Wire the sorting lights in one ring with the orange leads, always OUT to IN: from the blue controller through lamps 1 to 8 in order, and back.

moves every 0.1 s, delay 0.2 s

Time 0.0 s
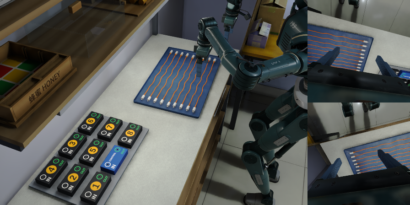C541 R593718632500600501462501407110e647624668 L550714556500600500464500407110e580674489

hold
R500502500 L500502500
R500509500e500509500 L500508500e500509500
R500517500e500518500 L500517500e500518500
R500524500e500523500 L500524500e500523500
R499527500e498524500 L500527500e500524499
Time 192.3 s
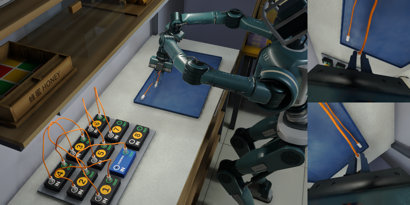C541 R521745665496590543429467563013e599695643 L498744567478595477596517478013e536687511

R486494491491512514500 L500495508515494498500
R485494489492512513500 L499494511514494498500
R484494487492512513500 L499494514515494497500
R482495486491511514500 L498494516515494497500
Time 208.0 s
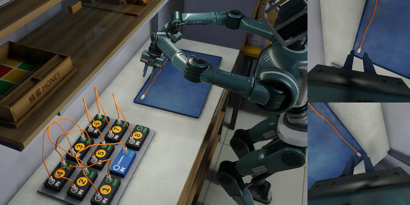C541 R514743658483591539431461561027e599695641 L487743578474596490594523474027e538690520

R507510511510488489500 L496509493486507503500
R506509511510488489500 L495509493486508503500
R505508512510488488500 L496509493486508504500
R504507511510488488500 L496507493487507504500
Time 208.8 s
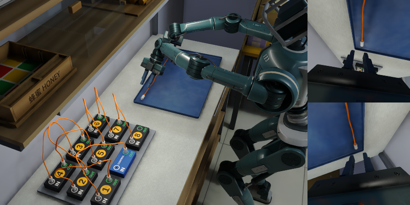C541 R519752669495578563404478518027e597699639 L483751572459581458583513445027e542695530

R501504509510488488500 L496503494487507504500
R501503508508490491500 L497502495489506503500
R500502506506492493500 L498502497491505502500
R500502506 L497503497
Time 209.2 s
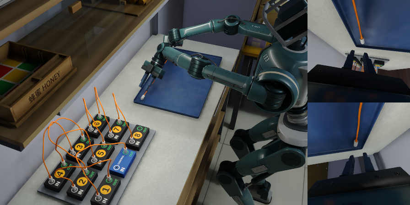C541 R519754673495568573400494499027e596701637 L481753569451569447576504435027e544697534

R499503506 L496503496
L497502497
R500501501500500500500
hold
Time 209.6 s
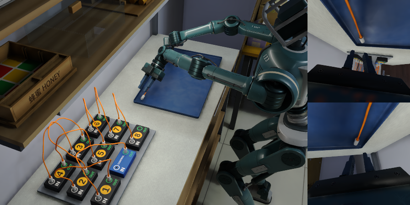C541 R519755676493564576400500491027e596702638 L480754568447564444573500431027e545699535

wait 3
R499499499 L500499499
hold
hold
R500500499
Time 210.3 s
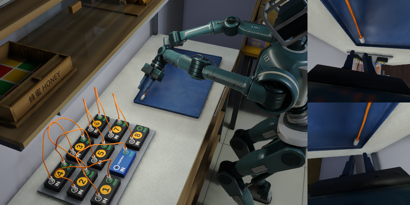C541 R519755676493564576400500491027e596702637 L479754567447564444573500431027e544699535

hold
hold
R500515499 L502515502
R500529497500501500500 L504529504
R500530498 L503529504
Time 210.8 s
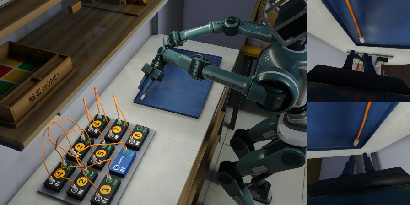C541 R519755676493564576400500491027e596702637 L479754567447564444573500431027e544699535

R500519499 L501519502
R501510500 L501510500
R500506500 L501506500
L500502500
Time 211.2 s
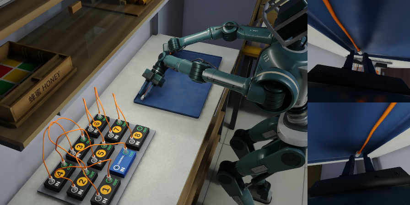C541 R519765675494564576400500492027e594708634 L480764568447564444573500432027e546706538

R500501500
hold
R500501500500500500473 L500501501500500500473
hold
L500501500
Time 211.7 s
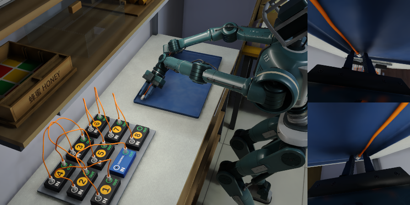C541 R519766675494564576400500492027e594709633 L481766568447564444573500431027e546706538

hold
hold
hold
hold
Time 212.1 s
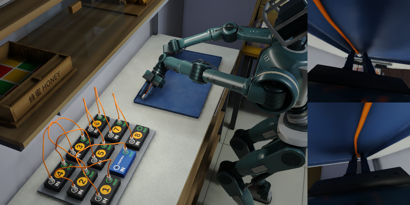C541 R519766675494564576400500492013e594709633 L481766568447564444573500431020e546707538

hold
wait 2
L499501500500500499510
L499501500500500499506
hold
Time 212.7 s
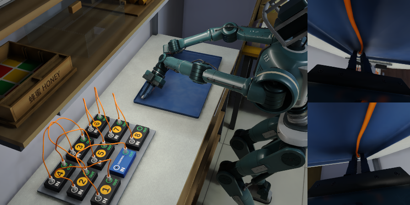C541 R519766675494564576400500492012e594709633 L481766568447564444573500431013e547707538

hold
L502500501
L504498504
L503498504
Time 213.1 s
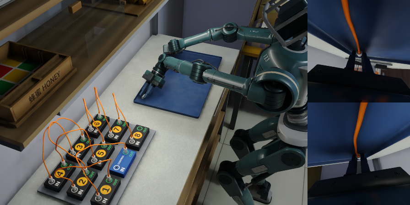C541 R519766675494564576400500492012e594709633 L480766568448564444573500431019e547707538

L502500503
L500503500
L500502500
hold
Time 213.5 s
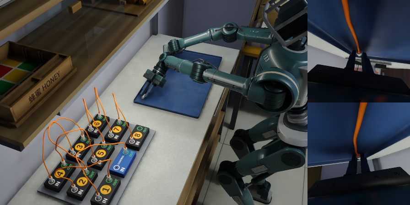C541 R519766675494564576400500492012e594709633 L482765569448565444573500431019e547706539

L500501500500500500481
hold
hold
hold
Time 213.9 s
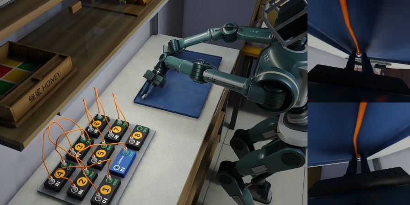C541 R519766675494564576400500492012e594709633 L482766569448564444573500431016e547707539

hold
hold
R501483498498502502500 L500483501503498500500
R502466496495504504500 L499466502506496500500
R504461495492507507500 L498461502510493499500
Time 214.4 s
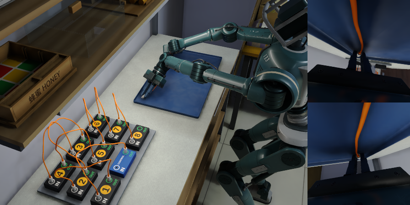C541 R519766675494564576400500492012e594709633 L482766569447564444573500431013e547707539

R504470493489510509500 L497470502514491499500
R502476489488511510500 L495476502516490499500
R500476485488511510500 L494476499516489499500
R499477480488511510500 L493477495515489499500
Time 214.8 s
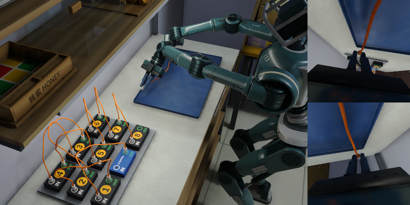C541 R520752672495573568401489505013e597699639 L481751570453574451580511441013e544697535

R496479477488511511500 L491479492515489499500
R494481474488511511500 L489481489516490498500
R493481471488511510500 L487481486516490499500
R491480468488511510500 L487481483516490499500
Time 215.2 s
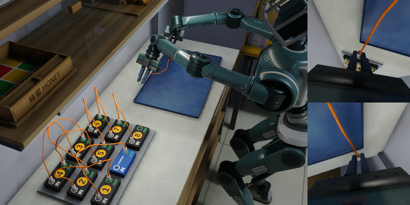C541 R520742664493584554406477524013e599693641 L478742568461584462588521458013e542691528

R490479466488511510500 L486479481516490499500
R489478465488511510500 L486478479516490499500
R488477463488511511500 L486477478515490499500
R487477460488511511500 L486477478515490499500
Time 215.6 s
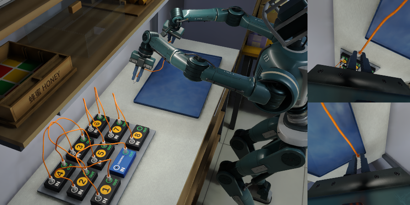C541 R517734650488591539415470543013e598689639 L472733560467592478593528477013e538686516

R487476459488510510500 L486476478516489498500
R486477458488510510500 L486476477516489499500
R485477458488511511500 L487478478515490499500
R485478457488511511500 L488478479515490499500
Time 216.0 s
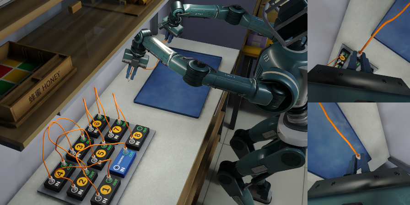C541 R512724633480595525428469562013e596685635 L466723551470595495595530499013e536682503

R485478458488511510500 L489479480516490499500
R485480458488510510500 L490480481516490499500
R485481459488511511500 L491482482516490499500
R486484461488511511500 L492483485516490499500
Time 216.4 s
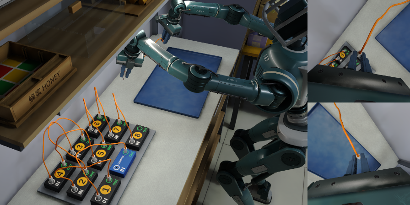C541 R506714614469594511444472578013e594682629 L462714542470595513594527520013e536681493

R486486463488511510500 L493486487515490499500
R485488465488510510500 L494488490515489499500
R485489468488510511500 L496490493516490499500
R487491472488511511500 L497491496516490499500
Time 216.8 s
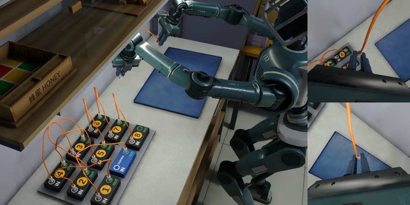C541 R501708597456590501461480590013e593680624 L459707535468590529590519539013e537681483

R488492475489511511500 L499492500516490498500
R489494479488511510500 L501494505515490498500
R491496483489510510500 L503496506514491499500
R495498490493506506500 L502498505509494500500
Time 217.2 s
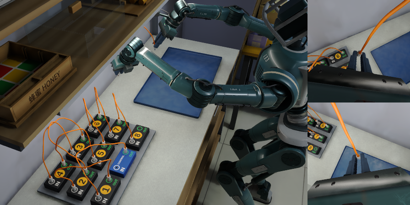C541 R496704585443582493478492597013e592681623 L458704534464582545583507556013e538684475

L501499502504498500500
hold
R500500501500500500500
hold
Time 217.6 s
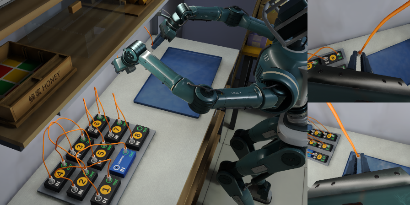C541 R494703581437577490485500599013e592682624 L458703536460576551579500562013e540686470

hold
B500502504
B499507517
B497515534
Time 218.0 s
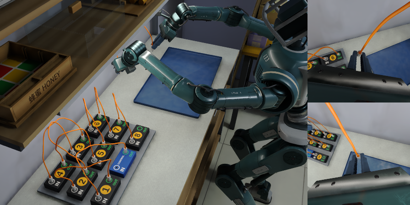C541 R494703582437577490485500599013e592682624 L458703536460577551579500562013e540686470

B496522550
B495527561
B494529567
B494528567
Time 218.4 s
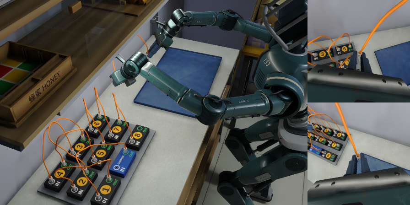C541 R489703557438577483474500597013e583682613 L458703508455577546571500570013e545686455

B494526561
B495522551
B497515536
B499507518
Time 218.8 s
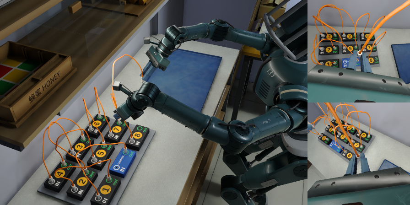C541 R486703515442577472456500590013e568682587 L465703460447576537557500582013e561686425

hold
R500500502
hold
hold
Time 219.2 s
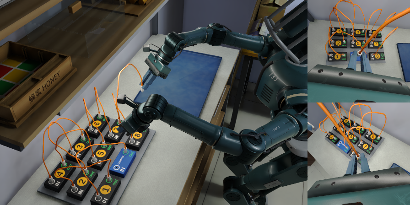C541 R486703505444577469452500588013e564682578 L468703449445577534553500585013e568686415

hold
hold
hold
R499519498 L498520501
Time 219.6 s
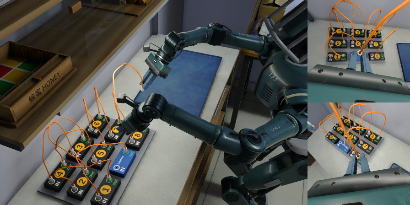C541 R486703505444577469452500588013e564682578 L468703449445577534553500585013e567686415

R498539497 L495540502
R497550496 L493551502
R498548496 L494548502500499500500
R500547498 L498547501
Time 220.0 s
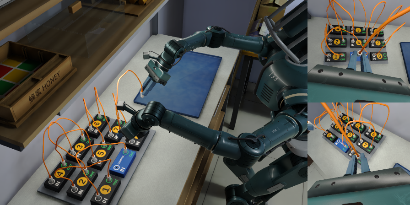C541 R486713504444577469452500588013e563686579 L467714450445577534553500585013e567690414

R499548500 L499548500
R496547498501501500500 L494548499
R493544496 L489545498
R492536496 L488537498
